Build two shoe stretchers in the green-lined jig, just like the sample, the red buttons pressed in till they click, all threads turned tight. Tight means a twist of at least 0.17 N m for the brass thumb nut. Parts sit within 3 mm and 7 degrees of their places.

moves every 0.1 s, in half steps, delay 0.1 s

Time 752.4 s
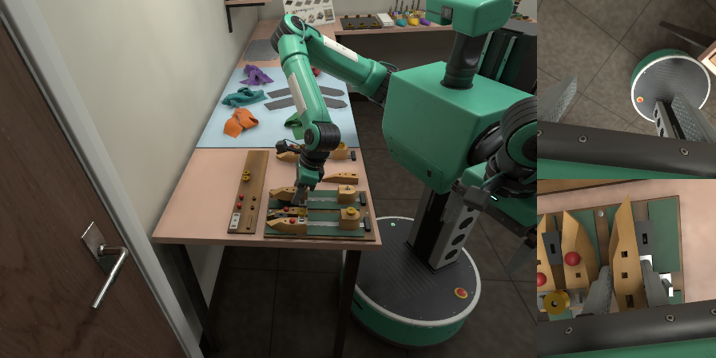C539 R507656421465594501505500600032e513565504 L582609336500600500463500593110e662590307

R501526503
R501522503
R501522503
R501518503
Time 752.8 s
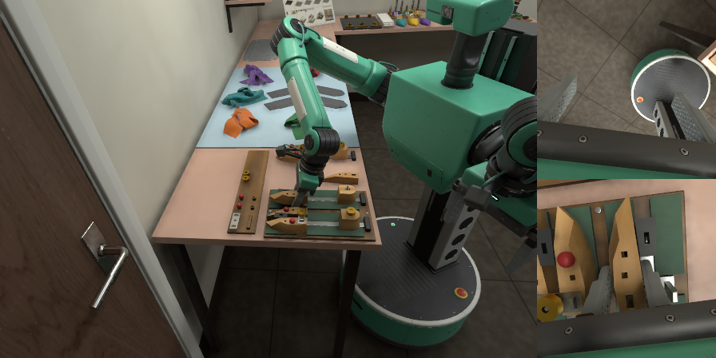C539 R508660421465594502504500600032e512566503 L582609336500600500463500593110e662590307

hold
R501514503
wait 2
R501506503
R501500503
R501488503
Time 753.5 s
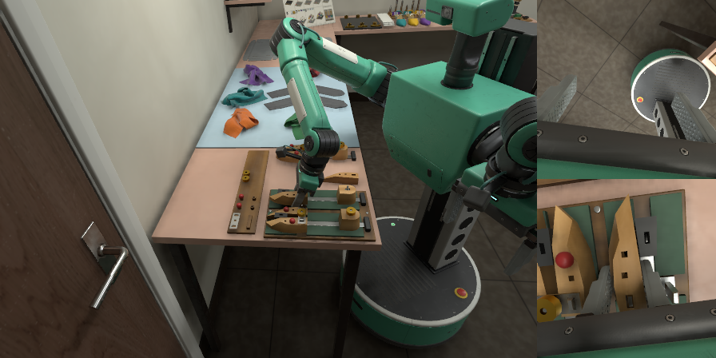C539 R508660421465594502504500600032e512567503 L582609336500600500463500593110e662590307

R501478503
R501470503
R501470503
R499470502
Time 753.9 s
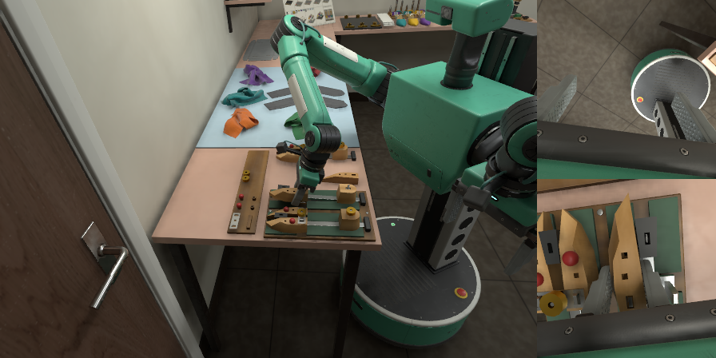C539 R508656421464593501505500600032e513565504 L582609336500600500463500593110e662590307

R501470503
R501474503
R501480503
R501488503
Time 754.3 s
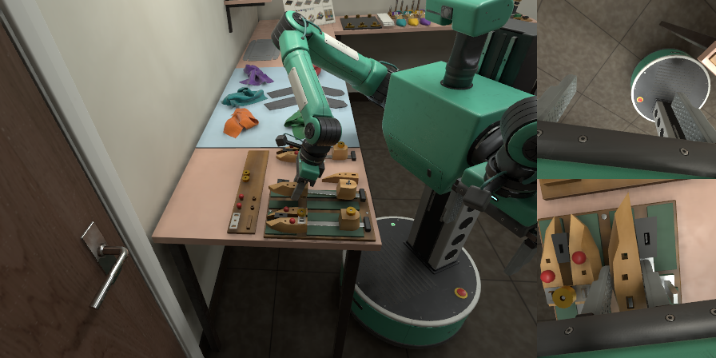C539 R507651421464593501505501600032e514563506 L582609336500600500463500593110e662590307

hold
hold
R503500503499500496500
R503504503500500494500
R501508503500500494500
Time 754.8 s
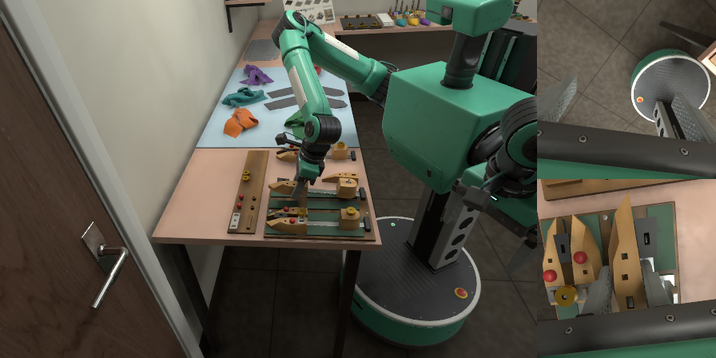C539 R508651421465594501505501600032e514563506 L582609336500600500463500593110e662590307

R503512503500500494500
R503512503500500492500
R503512503500500492500
R501510503500500494500
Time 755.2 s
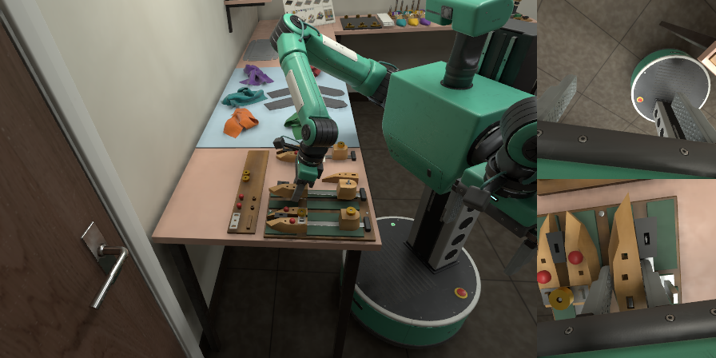C539 R508654421469595501505500600032e513565506 L582609336500600500463500593110e662590307

R503510503502500494500
R503510503502500494500
R503508503500500494500
hold
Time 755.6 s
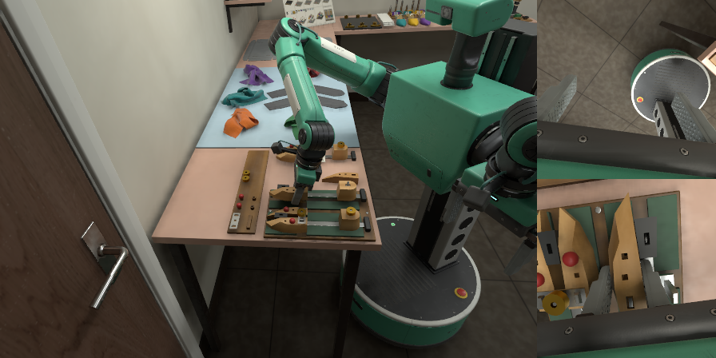C539 R508657421472596502505499600032e511568506 L582609336500600500463500593110e662590307

hold
hold
R502502501
R503506499
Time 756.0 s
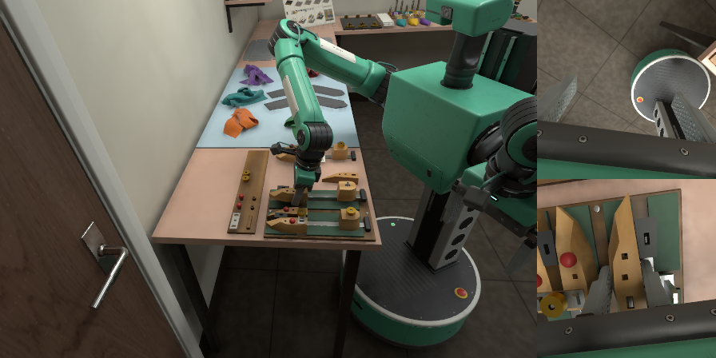C539 R508657421474596501505500600032e511568507 L582609336500600500463500593110e662590307

R502508501
R501506503
R503506503
R503508503
hold
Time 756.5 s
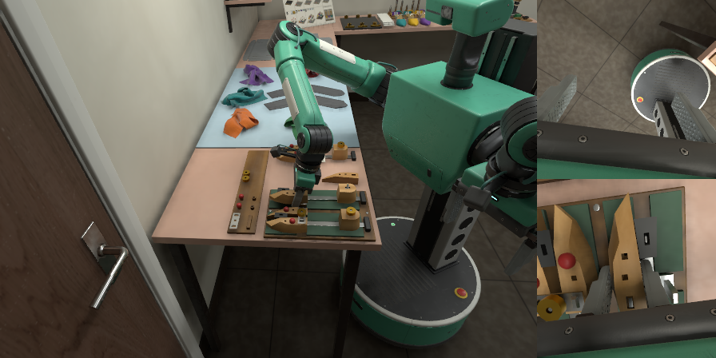C539 R508659421474596502505500600032e510569506 L582609336500600500463500593110e662590307

hold
R501504503
R501500503
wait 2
R499500502
Re502496492
hold
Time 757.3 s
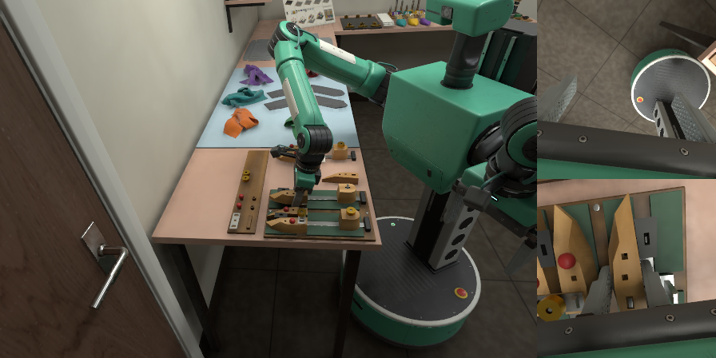C539 R508659421474596502505500600032e510569505 L582609336500600500463500593110e662590307

R502500501
hold
R503500503
hold
R503500505
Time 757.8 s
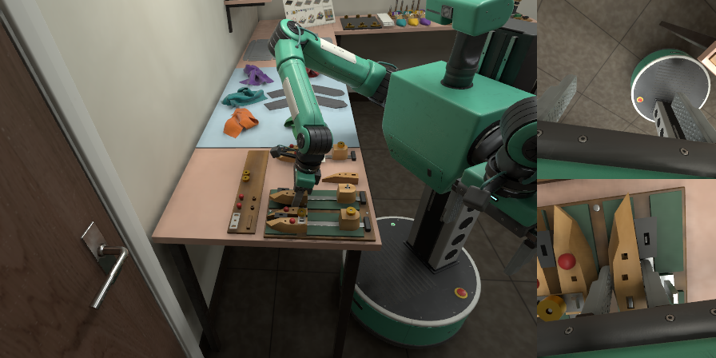C539 R508659421474596502505500600032e511568505 L582609336500600500463500593110e662590307

R501500504
hold
hold
R502500501
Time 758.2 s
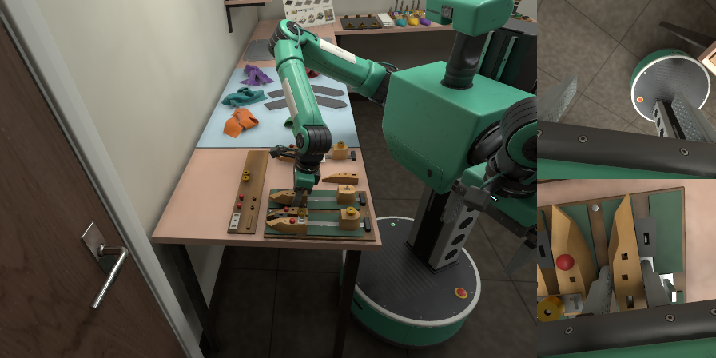C539 R508659421474597502505500600032e511568505 L582609336500600500463500593110e662590307

R502502501
R502504501
hold
hold
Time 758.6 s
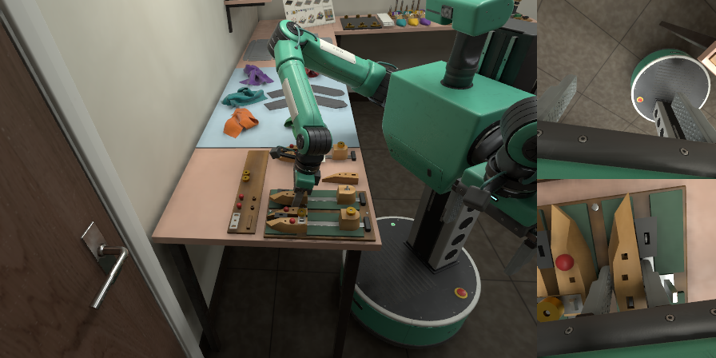C539 R508660421474597502505500600032e510569505 L582609336500600500463500593110e662590307

hold
R501498503
R501500503499500502510
R501500503499500502504
R501498503
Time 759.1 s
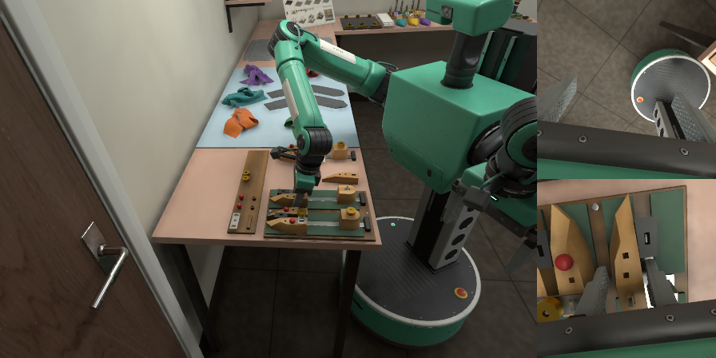C539 R508660421473596502505500600042e511569505 L582609336500600500463500593110e662590307

hold
hold
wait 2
R501490503
R501478503
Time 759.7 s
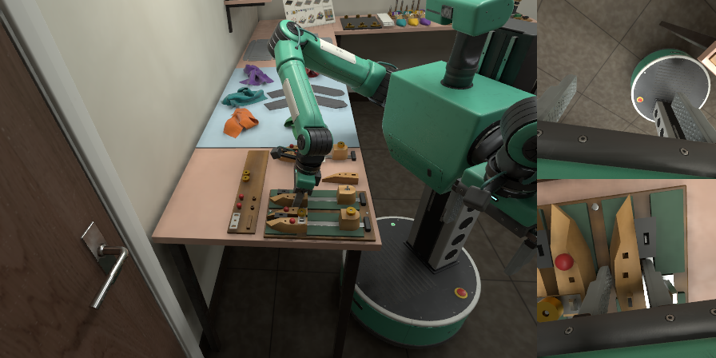C539 R508660421474596502505500600036e511569505 L582609336500600500463500593110e662590307

R499460502
R503444505
R524440518499502496500
R548448534498506493513
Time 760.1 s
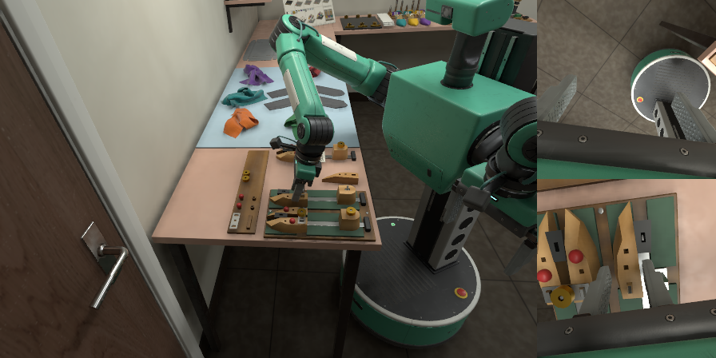C539 R509651421474597501505500600036e512565507 L582609336500600500463500593110e662590307

R567468546499508489500
R579484554498508487500
R585496558498508485500
R585500558498508485500e507492538
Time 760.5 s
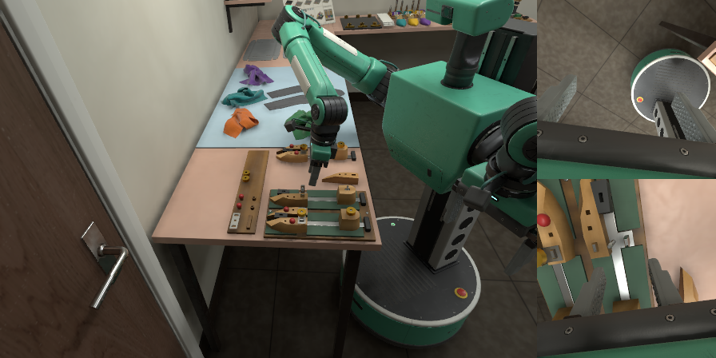C539 R524645431482598501511501599049e514561516 L582609336500600500463500593110e662590307

R585500558498508485500e510492537
R583502555498508485500e506496535
R576508551500508485500
R567520546500508487500
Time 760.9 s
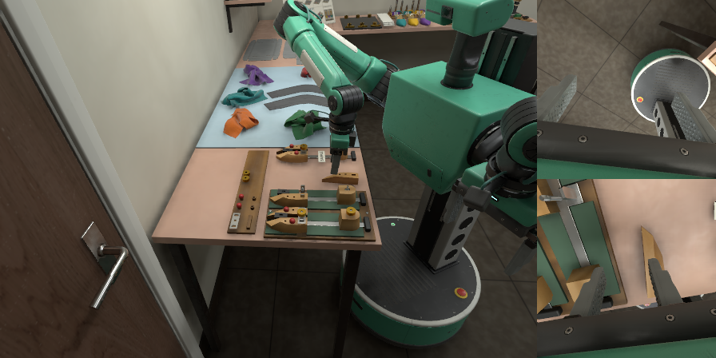C539 R541645443492600500517501599049e516559525 L582609336500600500463500593110e662590307

R552534535499506489500
R536542524500504494500
R521538515501502496500
R508526507
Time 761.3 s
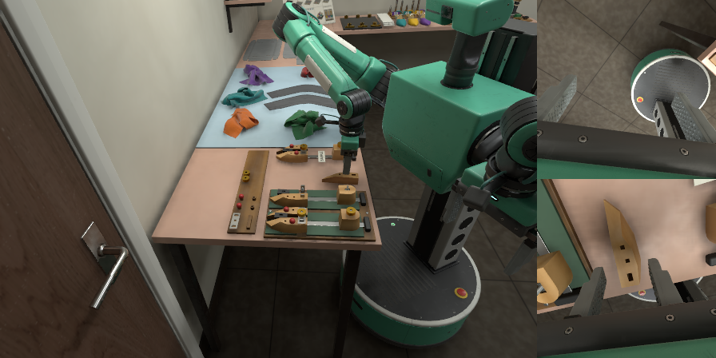C539 R551653449498600501521500598049e515561527 L582609336500600500463500593110e662590307

R503514503
hold
hold
hold
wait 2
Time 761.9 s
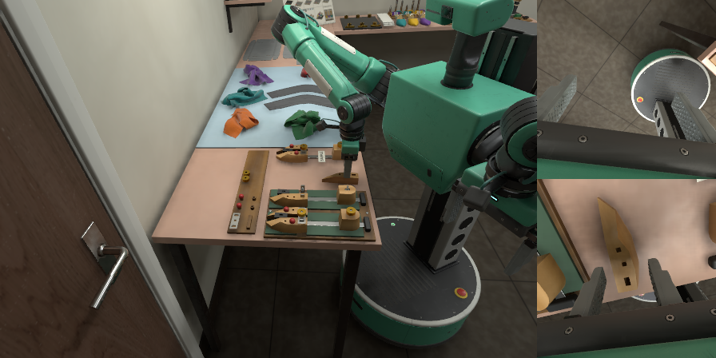C539 R552656450499600501521499598049e514562525 L582609336500600500463500593110e662590307

R499500502
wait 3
R502508501
R502518501498500499500
R502528501
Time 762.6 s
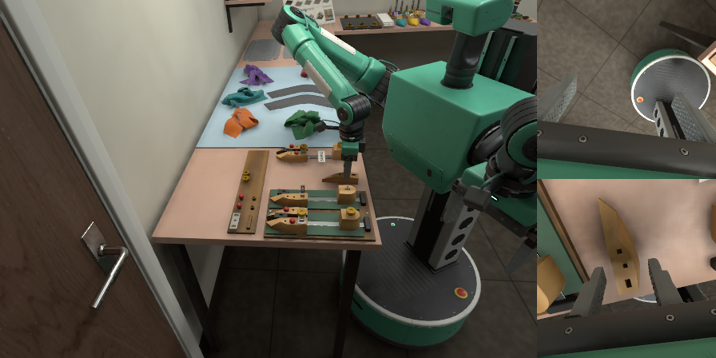C539 R552658449499600501521499598049e514563525 L582609336500600500463500593110e662590307

R501532503
R501526503
R501516503e499504489
hold
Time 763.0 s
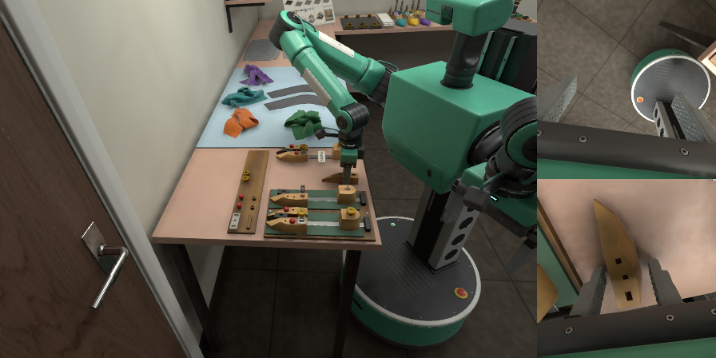C539 R552664449499600500521500598049e512566522 L582609336500600500463500593110e662590307

R501500503
hold
R501500503500500500460
R501500503500500500460
R501498503500500500460
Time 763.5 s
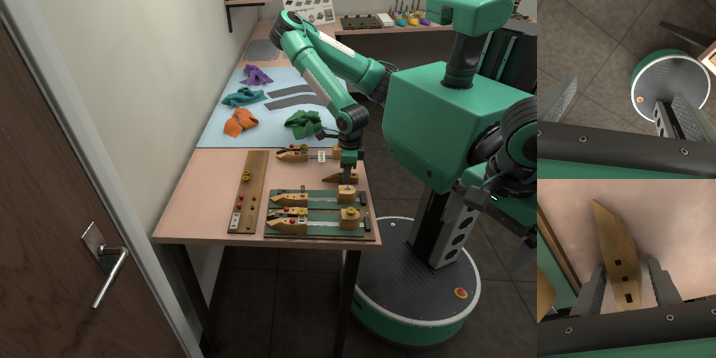C539 R552664449499600500521500598043e512565521 L582609336500600500463500593110e662590307

R501498503500500500490
R499498502500500500490
R499500502500500500490
hold
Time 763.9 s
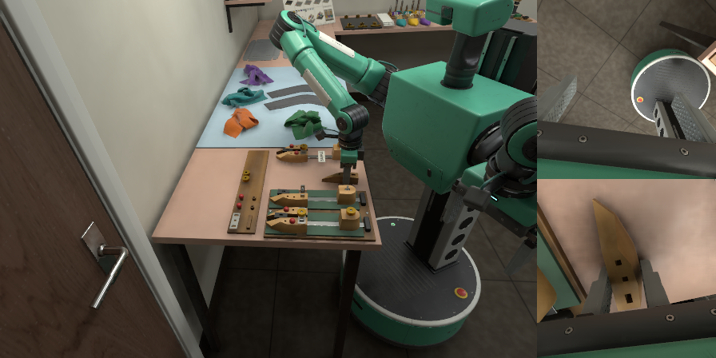C539 R551664449499600501521500598032e512565521 L582609336500600500463500593110e662590307

hold
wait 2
R501490503
R501478503
R501460503
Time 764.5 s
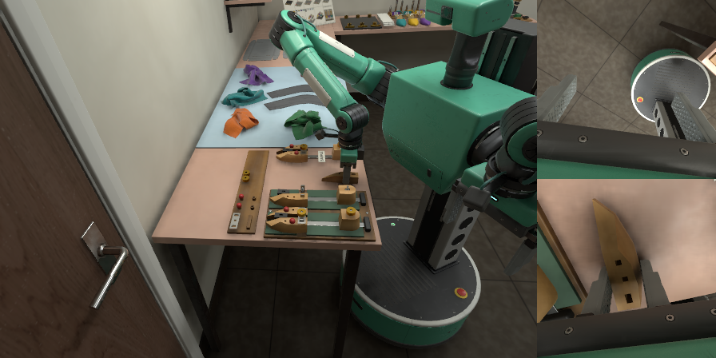C539 R551663449499600501521500598032e512565522 L582609336500600500463500593110e662590307

R499442502
R488428498
R473424492
R446448479500498500500
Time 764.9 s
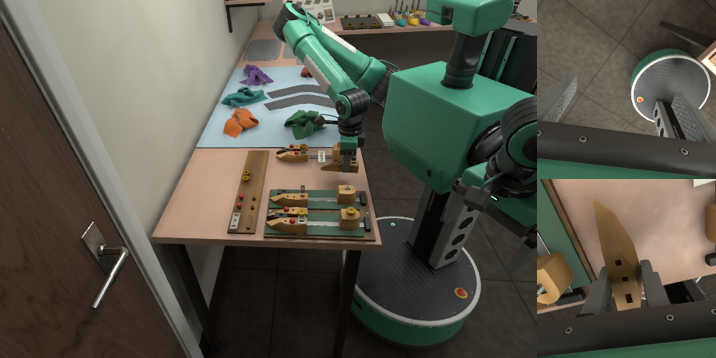C539 R550650449500600500521500598032e515561528 L582609336500600500463500593110e662590307

R422474469
R408492465500498500500e487520496
R408498465499496502500e485520489
R410500467e484522484
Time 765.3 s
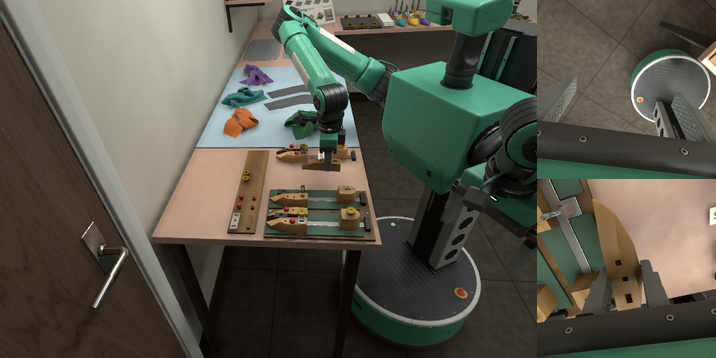C539 R532644442500600501519499598032e514564530 L581609336500600500463500593110e662590307

R411502468497498501500e484522483
R419506470497498501500
R432510475499498502500
R455516484499498502500
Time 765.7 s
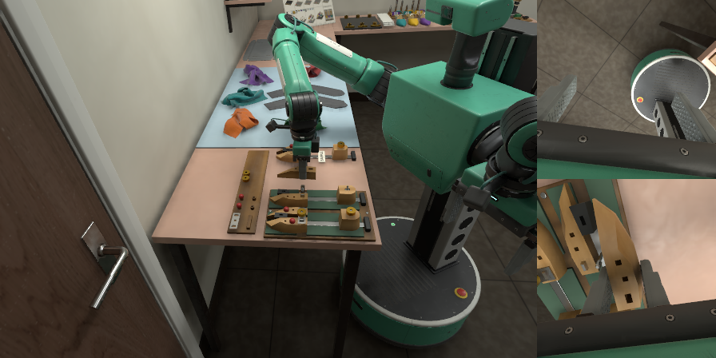C539 R514645435500600500517500599032e510568527 L582609336500600500463500593110e662590307

R476516490
R492510498
R499502502
hold
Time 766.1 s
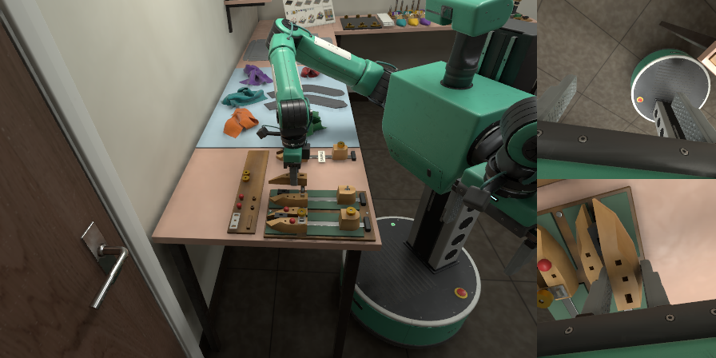C539 R509648433499600500516500599032e509571524 L582609336500600500463500593110e662590307

hold
R504504501500498500500
R504510499
R504510501
R501510503
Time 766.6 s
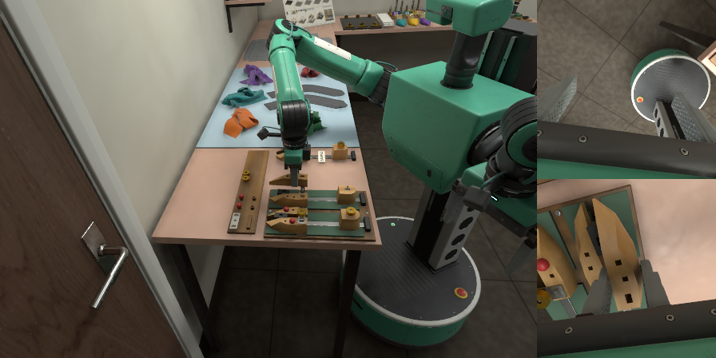C539 R509650433499600500515500599032e508572524 L582609336500600500463500593110e662590307

R501510503
R501512503
R501518503
R501524503
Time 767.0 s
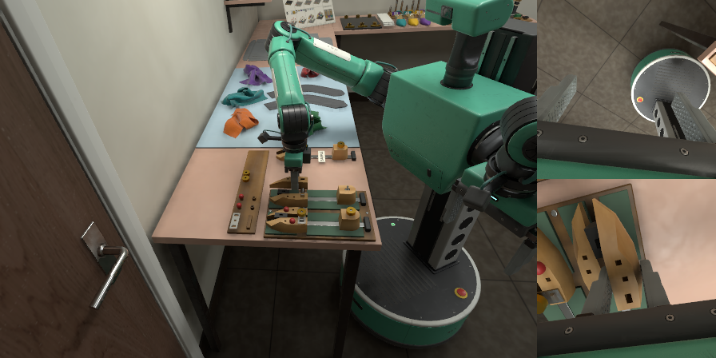C539 R509652433499600500515500599032e508573523 L582609336500600500463500593110e662590307

R502526501
R502526501
R501520503
R501512503
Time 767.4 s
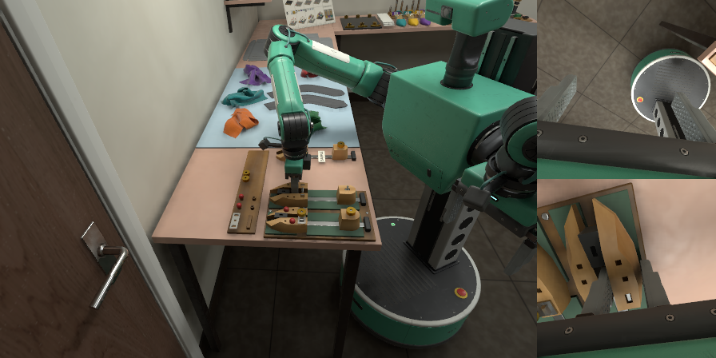C539 R509658432499600500515500599032e506576522 L582609336500600500463500593110e662590307

hold
hold
hold
R501500503500500500510
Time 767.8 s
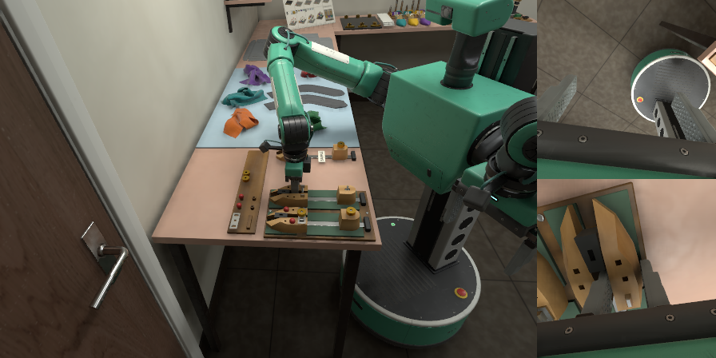C539 R509660432499600500515500599032e506576522 L582609336500600500463500593110e662590307

R501500503498500499503
R501492503
R501480503500500500500
R501470503
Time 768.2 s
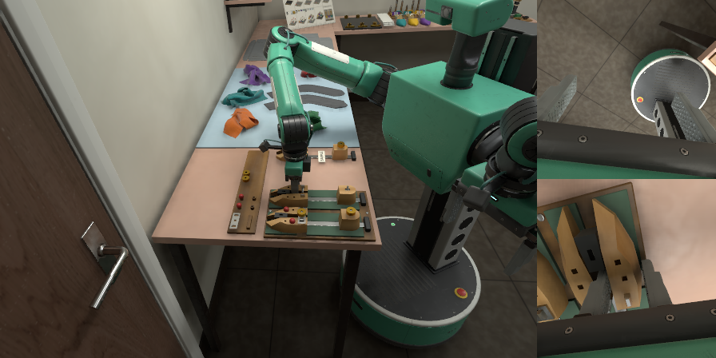C539 R509659433500600500515500599035e506576522 L582609336500600500463500593110e662590307

R502466501
R499470496500498500500
R496482486500496500500
R494494479500494500500
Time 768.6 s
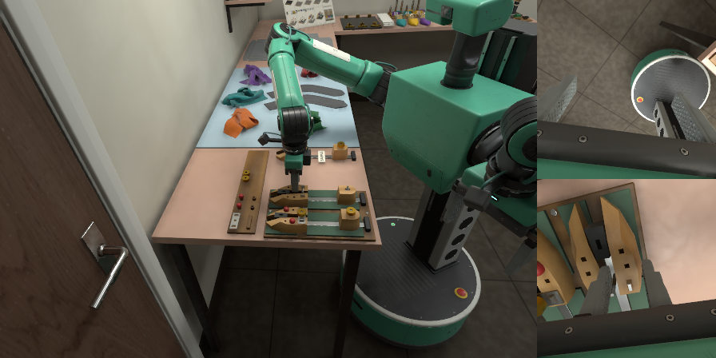C539 R509653431499600500514500599035e507574523 L582609336500600500463500593110e662590307

R495500475500492500500
R495502482500494500540
R500500494500498500540
R502498501500500500537
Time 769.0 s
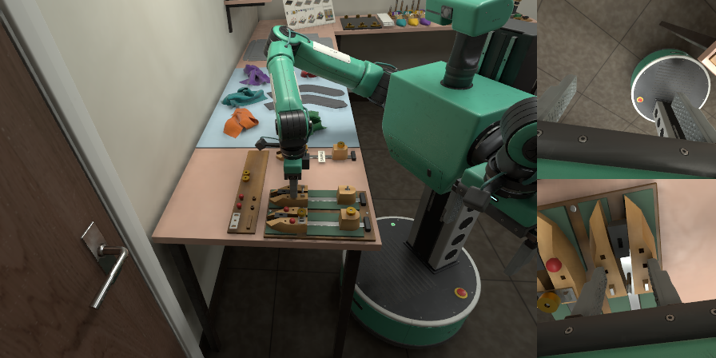C539 R508653427500600500510500600058e507575518 L582609336500600500463500593110e662590307

R501498503
hold
hold
R499504502
R501512503
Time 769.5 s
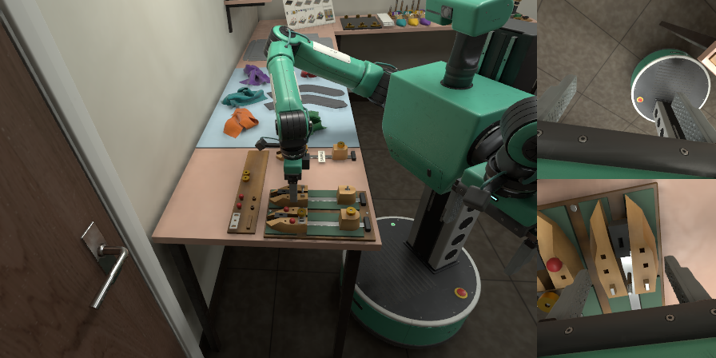C539 R508653427500600500510500600084e507575518 L582609336500600500463500593110e662590307

R501516503
R501516503
R501510503
R501504503
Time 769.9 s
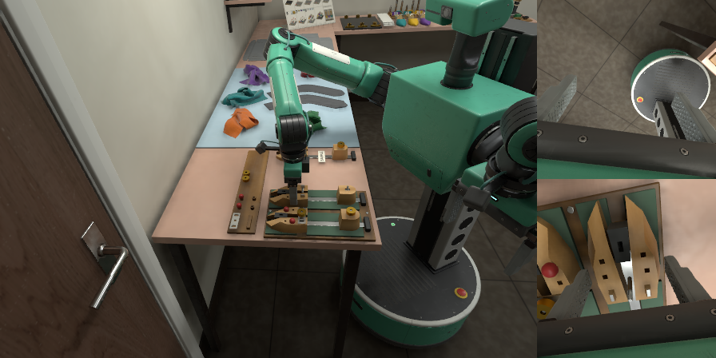C539 R508656427500600500510500600084e506576517 L582609336500600500463500593110e662590307

hold
R501498503499500502488
hold
R501498503500500500500
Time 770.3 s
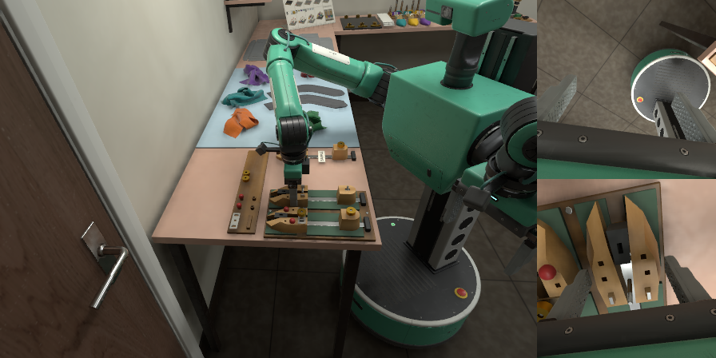C539 R508657427499600500510500600076e506577517 L582609336500600500463500593110e662590307

hold
R501500503500500500507
hold
hold
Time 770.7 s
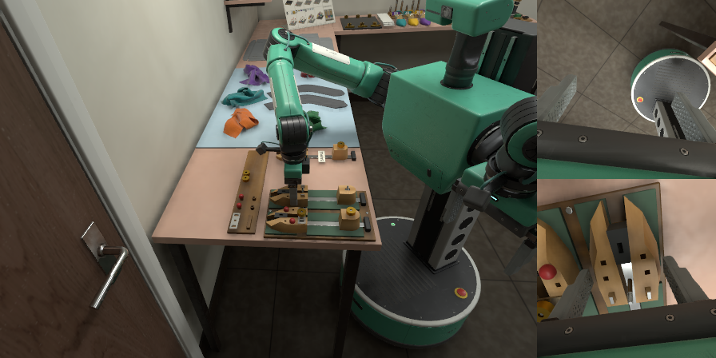C539 R508657427499600500510500600081e506576517 L582609336500600500463500593110e662590307

hold
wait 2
R501488503e504490499
R499474502
R496454501
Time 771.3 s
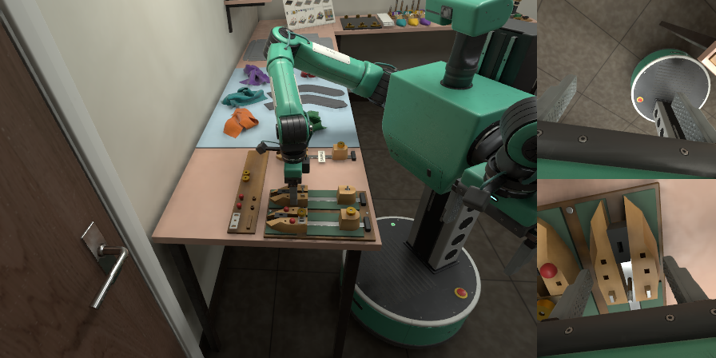C539 R508655427499600500510500600081e506575517 L581609336500600500463500593110e662590307

R487440496500500500495
R458446481
R429466465
R411484457
